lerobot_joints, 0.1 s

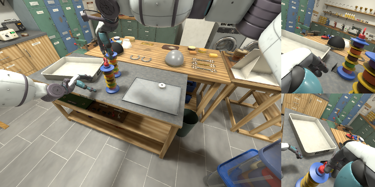R joints 132 19 -96 92 79 -63 49, 769 152 361, 0 -1 -100, 87 50 0, 56, tips 21 20 153, 34 96 155, 9 96 155. L joints -41 124 26 102 138 24 27, 812 327 116, 40 -67 -63, -90 -41 -13, 110, tips 21 7 153, 30 -123 155, 6 -124 154. Torso joints 462. Base. Head -2 45. Camera 207 -3 604, 71 -3 -70, -4 -100 0
{"right_j1.pos": 132.0, "right_j2.pos": 18.9, "right_j3.pos": -95.7, "right_j4.pos": 92.0, "right_j5.pos": 78.8, "right_j6.pos": -63.4, "right_j7.pos": 48.7, "right_grip.pos": 47, "right_thumb_x.pos": 21.4, "right_thumb_y.pos": 20.0, "right_thumb_z.pos": 153.1, "right_index_x.pos": 33.7, "right_index_y.pos": 96.1, "right_index_z.pos": 154.8, "right_middle_x.pos": 8.8, "right_middle_y.pos": 96.2, "right_middle_z.pos": 154.9, "left_j1.pos": -40.9, "left_j2.pos": 124.5, "left_j3.pos": 26.2, "left_j4.pos": 102.0, "left_j5.pos": 138.0, "left_j6.pos": 24.4, "left_j7.pos": 26.8, "left_grip.pos": 93, "left_thumb_x.pos": 21.1, "left_thumb_y.pos": 6.9, "left_thumb_z.pos": 153.2, "left_index_x.pos": 30.1, "left_index_y.pos": -123.4, "left_index_z.pos": 154.5, "left_middle_x.pos": 5.7, "left_middle_y.pos": -123.7, "left_middle_z.pos": 154.5, "t1.pos": 461.9, "forward.pos": 0.0, "left.pos": 0.0, "turn_left.pos": 0.0, "pan.pos": -2.2, "tilt.pos": 44.6}

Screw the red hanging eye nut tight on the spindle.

{"right_j1.pos": 132.2, "right_j2.pos": 18.9, "right_j3.pos": -95.6, "right_j4.pos": 92.3, "right_j5.pos": 78.9, "right_j6.pos": -63.6, "right_j7.pos": 48.9, "right_grip.pos": 47, "right_thumb_x.pos": 21.5, "right_thumb_y.pos": 19.9, "right_thumb_z.pos": 153.1, "right_index_x.pos": 33.6, "right_index_y.pos": 96.1, "right_index_z.pos": 154.8, "right_middle_x.pos": 8.8, "right_middle_y.pos": 96.2, "right_middle_z.pos": 154.8, "left_j1.pos": -41.0, "left_j2.pos": 124.5, "left_j3.pos": 26.2, "left_j4.pos": 102.0, "left_j5.pos": 138.0, "left_j6.pos": 24.4, "left_j7.pos": 26.8, "left_grip.pos": 93, "left_thumb_x.pos": 21.2, "left_thumb_y.pos": 7.5, "left_thumb_z.pos": 153.1, "left_index_x.pos": 30.0, "left_index_y.pos": -123.3, "left_index_z.pos": 154.5, "left_middle_x.pos": 5.7, "left_middle_y.pos": -123.6, "left_middle_z.pos": 154.5, "t1.pos": 461.9, "forward.pos": 0.0, "left.pos": 0.0, "turn_left.pos": 0.0, "pan.pos": -2.2, "tilt.pos": 44.6}
